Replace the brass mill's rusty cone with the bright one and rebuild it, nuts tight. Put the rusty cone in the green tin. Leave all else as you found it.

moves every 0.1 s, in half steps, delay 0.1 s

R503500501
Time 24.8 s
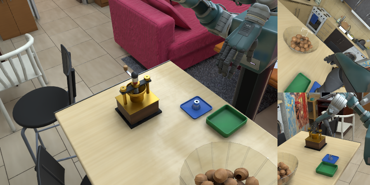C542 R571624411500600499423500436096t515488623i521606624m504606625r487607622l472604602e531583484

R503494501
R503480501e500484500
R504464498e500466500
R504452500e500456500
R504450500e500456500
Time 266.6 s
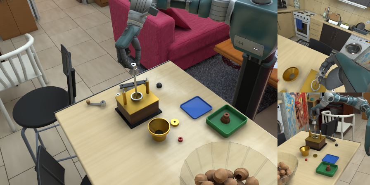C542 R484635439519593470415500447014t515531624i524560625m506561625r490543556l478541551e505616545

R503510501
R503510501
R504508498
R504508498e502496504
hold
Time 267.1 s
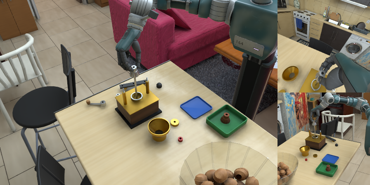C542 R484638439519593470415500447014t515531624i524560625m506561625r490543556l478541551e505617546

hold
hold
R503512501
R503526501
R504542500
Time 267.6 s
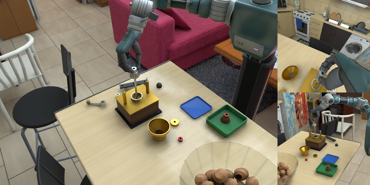C542 R484641439519593470415500447014t515531624i524560625m506561625r490543556l478541551e505616546

R504556500
R504578500503500497500
R504566498
R504558500t503516495
R504556500
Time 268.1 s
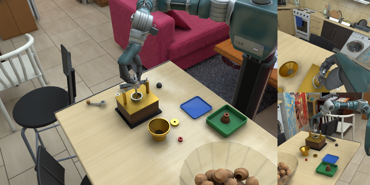C542 R484655439519593470415500447014t514531624i524559625m506561625r490543556l478541551e506621548

R504556500
R504552500t501510497i499496499m500494497
R504542500
R503530501t501511497i499495499
R503518501t501510497m500493498e500498500
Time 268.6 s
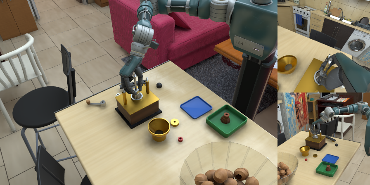C542 R485668439519593470415500447014t515531624i524559625m506562625r490543556l478541551e506626549

R503508501t501508498i499496499m500495498
Rt500503499i500499499m500498499
Rt500499500i500501500m500501500
Rt500499500i500502500m500502500
Rt500499500i500502500m500502500
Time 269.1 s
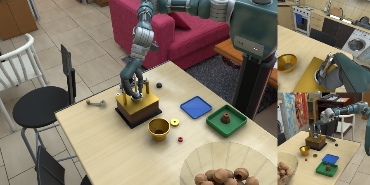C542 R485670439519593469415500447017t515530624i524560625m506562625r490543556l478541551e506626549

Rt500498500i500503500m500503500
Rt500494500i500507500m500506500r500499501l500499501
Rt500493500i500508500m500507500r500499502l500499504
Rt501496500i500507500r500498506l500499503
Rm500502500r500499504l501499506
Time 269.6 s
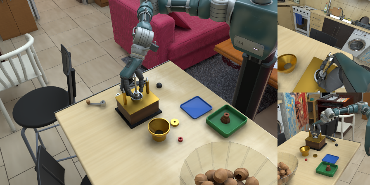C542 R484670439519593470415500447031t514523624i524568625m506570625r490542558l478540553e506626549

R504496498r500499507
R504486498r500499505l501499504
R504472498r500499503
R503454501r500500501
R503440501r500500501
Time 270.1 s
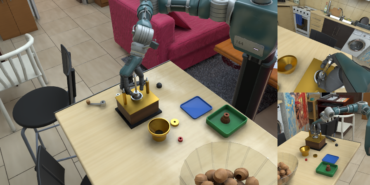C542 R485666439519593470415500447033t515523624i524571625m506571625r490540565l479539559e506625549

R504434500
R504432498
R504434498
R502438499
R502450499
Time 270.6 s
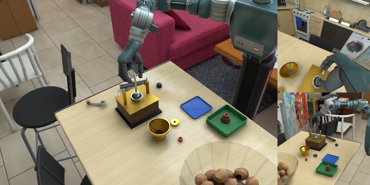C542 R485649439519593469415500447033t515523624i524571625m506571625r490540566l479539559e506620548

R504462498
R504476498
R504486498
R503494501
hold
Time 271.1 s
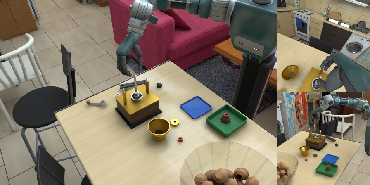C542 R485642438519593469415500447033t515523624i524571625m506571625r490540566l479539559e505618546

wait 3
Rt500496501i499505501m499496498
Rt499485502i497517502m499483487
Rt500474501i494527501m499474468
Rt500471498i493527497m500479458
Rt500479497i494517496m501490469
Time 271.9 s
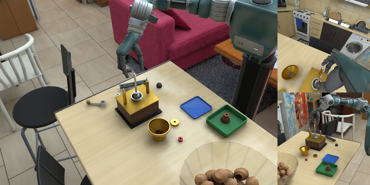C542 R484642439519593469415500447047t515509626i521588628m505552610r490540566l479539559e505618547

Rm501500483
Rt500496499m501500492
Ri500501500
hold
hold
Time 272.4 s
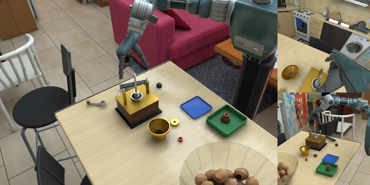C542 R484642439519593469415500447072t515488623i515606624m506543575r490540566l479539559e505618547

R503488501
R499480503t500502501i500497501
R489486514t500508502i500492502e504494509
R476504526501498502500t500512501i500489501e508498518
R462528539503496503500t500513501i500487501e512510532
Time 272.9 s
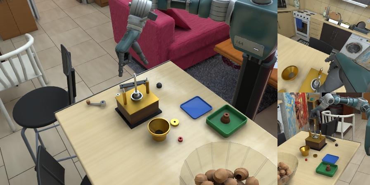C542 R483640440519593470415500447068t515490624i515602625m507543574r490540566l479539559e506617547

R454550545505494502500i500489500e513516529
R451568548506494504500i500488500
R453576547504492505500t500503498i500489500
R458582543504492505500t500507499i500489500
R462588539507492506500t500510500i500488500
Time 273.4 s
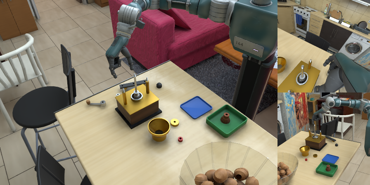C542 R471654451518595474418500442044t515504625i515582626m507543574r490540566l479539559e509621555

R468592532507492506500t500511500i500490500
R476590524504492505500t500511500
R486582517504494505500t500510500
R491570510t500499500i500497500e498508495
R497552503501498502500t500503499i500493498m500500499r500500499
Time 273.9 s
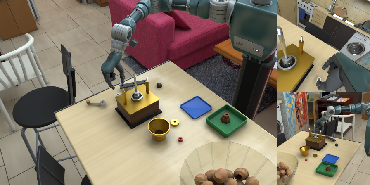C542 R462677459516597481423500436022t515520625i515569626m507543574r490540566l479539559e511627558

R501538502t500502500i499500500m500501500r499500500
R504524500501500502500t500505500r499500500
R504510498t500502500i500501500r500500501
R504502498t500503500i500501500
hold
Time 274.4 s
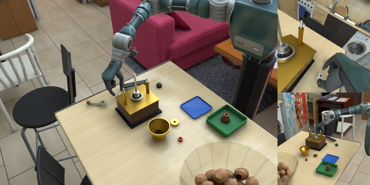C542 R462686460515597481423500436018t515523624i515568625m507544574r490540566l479539559e510628557

hold
R503510501
R501524502
R501530502
R503526501
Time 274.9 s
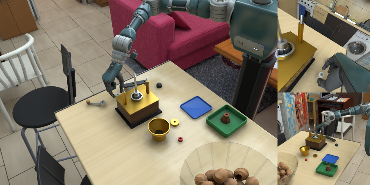C542 R461690460515597481423500436016t515525624i515569625m507544574r490540566l479539559e510629557

R504518500
R504510498
hold
R503500501
Rt500502500i500497500
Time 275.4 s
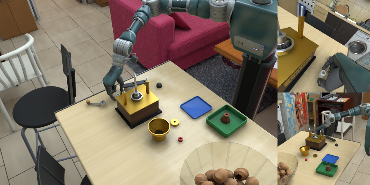C542 R461694460515597481423500436016t515525624i515569625m507544574r490540566l479539559e510630557

Rt500508500i501491500
Rt500507500i501492500
Rt500505499i500495499m500500499r500500499l500500499
Rt501509497i501492497m500500497r500500497l500500497
Rl501500497
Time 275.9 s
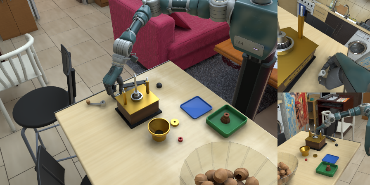C542 R461694460515597481423500436006t515531624i515561625m507544574r490540566l479539559e510630557

Rm500500497r500500497
Rm500500497r500500497l501501498
Rt500506499m500500497r500500497l501500498
Rm500500497r500500497l500500498
Rm500500497r500500497l500500498
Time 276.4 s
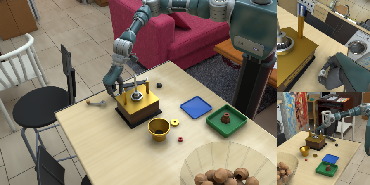C542 R461694460515597481423500436005t516533624i516560625m507544569r490540561l479539555e510630557

R504496498
R504484498t500507498m500500497r500501497l500501498
R504466498
R505438498500502500500m500500497
R510416493
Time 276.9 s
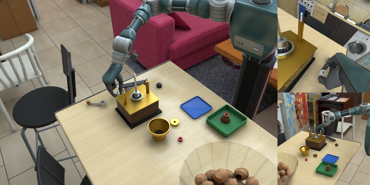C542 R461689460515597481423500436005t516533624i516560625m507544565r490541557l479540552e510629557

R518402486500504500500m500501498r499501499l500501499
R524394480500506500500
R530392474500508500500
R535394467500508500500r500502499e486472478
R542400462502508499500e486468469
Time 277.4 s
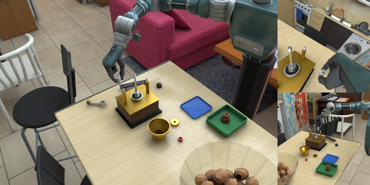C542 R467663456514597480420500440006t516533624i516560625m507545562r490541556l478541551e510624557

R547402459502506499500
R550410456500506500500
R551416453500506500500
R548434456500506500500
R544452461
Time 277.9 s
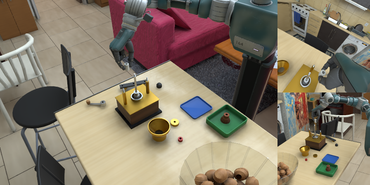C542 R478639444513597480416500446006t516533624i516560625m507545562r490543556l478541551e506616548

R533476472500502500500
R524494480
R515506489
R506508495
hold
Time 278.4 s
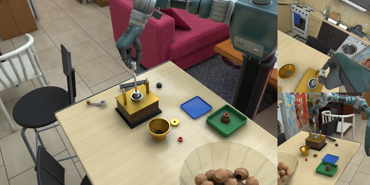C542 R485636438513597479415500447006t516533624i516560625m507545562r490543556l478541551e504614541

R503500501
hold
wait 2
R503504501
R503508501
R504508500t499507498
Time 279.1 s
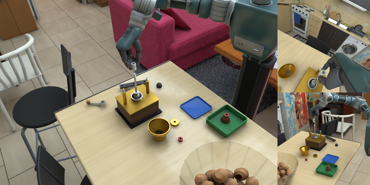C542 R484637439513597479415500447006t516533624i516560625m507545562r490543556l478541551e504614541

R504508500
R504508500
R503508501
R503508501
R503510501
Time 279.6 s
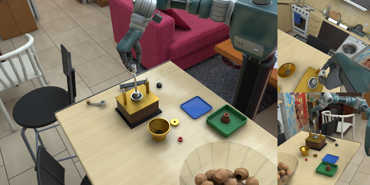C542 R484639439513597479415500447005t515533624i516561625m507545562r490543556l478541551e504615542

R504510498
R504510498
R504510500
R503510501
hold
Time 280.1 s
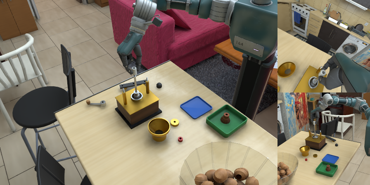C542 R485642439513597479415500447005t515533624i516561625m507545562r490543556l478541551e504616542

R504502498
hold
hold
R504514500
R504530500e501506508
R503548501e502510510
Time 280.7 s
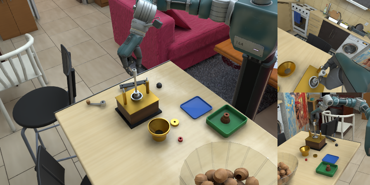C542 R485645439513597479415500447005t515533624i516561625m507545562r490543556l478541551e504617543

R502558499
R503566501
R503560501
R503550501
R504538498
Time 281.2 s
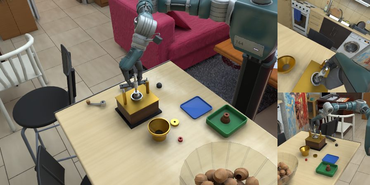C542 R484660439513597479415500447005t515533624i516561625m507545562r490543556l478541551e505621545

R504524498
R504512498t501506499i501495499
Rt500502500i500498500
R503500501t500499500i500501500
Rt500498500
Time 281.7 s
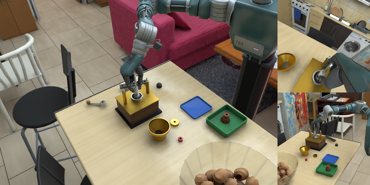C542 R485665439513597479415500447006t515532624i516562625m507545562r490543556l478541551e505623545

Rt500498500i500502500
Rt500498500i500502500
Rt500495500i500504500m500500502r500499501l500499501
Ri499504500m500498506r500499502l501498503
Rm500498507r500498506l501498505
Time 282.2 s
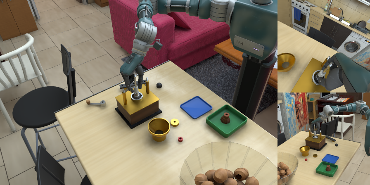C542 R484665439513597479415500447013t515528624i516565625m507545563r490542556l478541551e505623545

Ri500502500m499499507r500499504
Rm499498504r500497504
Ri500501500m500499503r500498503l500500502
Rm500500502r500499503
Rl500500502
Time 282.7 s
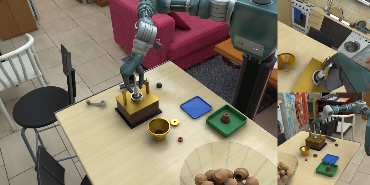C542 R484665439513597479415500447015t515526624i515569625m507542572r490539563l479539557e505623545

Rm500501501
R504496500m500501501r500501501l500500502
R504484500m500501501r500501501
R504466498m500501501r500501501
R504446498r500500501
R502432499r500500501
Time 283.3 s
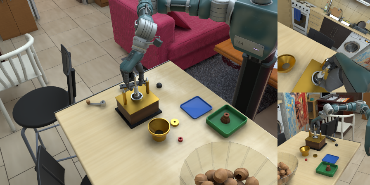C542 R485660439513597479415500447016t515526624i515569625m507544574r490540565l478539559e505623545

R503426501e499472492
R504426498t501496500i500503500e499468492
R508438492t501491500i500508500
R512454484t500486500i500513500
R525476463500502500500t500483500i500516500
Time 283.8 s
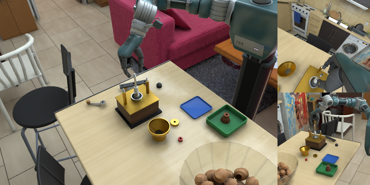C542 R485643438513597479415500447024t515520624i515574625m507544574r490540566l478539559e504616542

R537500442t500482500i500517500
R548524422500504500500t500482500i500517500
R552542415500506500500t500483499i500517499
R550558416498506501500t500488498i500512498e489512422
R546568422498506501500
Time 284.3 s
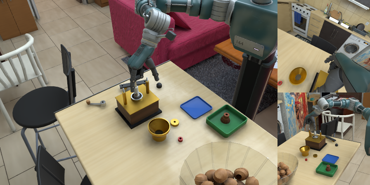C542 R495647420513597479414500450066t515492624i515602625m507544574r490540566l478539559e501615526

R544578432t500497499
R539584441500504500500
R529582456498504501500
R518574472498504501500e503534468
R512560488e502528486
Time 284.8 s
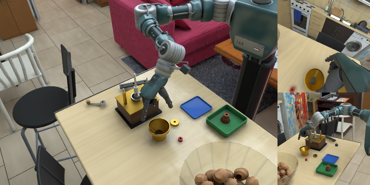C542 R504668405512597478412500453073t515488623i515606624m507544574r490540566l478539559e500623509

R508544494e501518493
R504526498e501516497
R502512499e500506500
Re500500500
hold
